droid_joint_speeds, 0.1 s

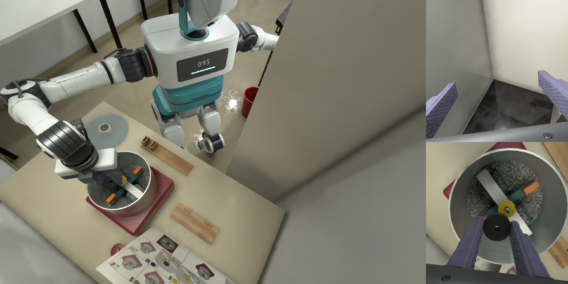R joints 119 78 -96 103 -79 109 -138, 387 -431 1008, 0 0 -100, 27 96 0, 40. L joints -5 67 61 119 -74 91 -5, 393 392 1137, 72 -46 -52, -50 -86 6, 128. Torso joints 299. Base. Camera 682 -284 1627, -40 29 -87, 46 89 8

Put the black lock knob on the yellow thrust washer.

[-0.07, 0.03, 0.01, 0.29, 0.07, -0.07, 0.26, 0.71, 0.00, 0.00, 0.00, 0.00, 0.00, 0.00, 0.00, 0.00, 0.000, 0.000, 0.000, 0.00]
